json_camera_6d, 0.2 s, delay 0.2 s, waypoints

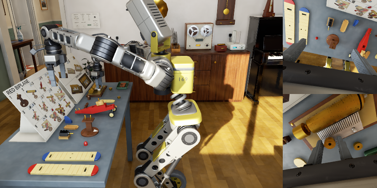R -311 -60 1677, 3 93 37, 31 -36 88, 33. L -373 -67 1030, 3 93 37, 3 -37 93, 110. Base. Camera 612, -3 -93 -37
{"right": {"position": [-0.311, -0.060, 1.677], "rotation": [-0.951, -0.086, 0.297, 0.307, -0.362, 0.880], "gripper": 0.033}, "left": {"position": [-0.373, -0.067, 1.030], "rotation": [-0.999, 0.018, 0.040, 0.030, -0.370, 0.928], "gripper": 0.110}, "base": [0.000, 0.000, 0.000]}

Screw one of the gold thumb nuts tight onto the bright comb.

{"right": {"position": [-0.311, -0.061, 1.677], "rotation": [-0.799, 0.245, -0.550, -0.601, -0.279, 0.749], "gripper": 0.034}, "left": {"position": [-0.373, -0.067, 1.030], "rotation": [-0.999, 0.018, 0.040, 0.030, -0.370, 0.928], "gripper": 0.110}, "base": [-0.001, 0.000, 0.000]}
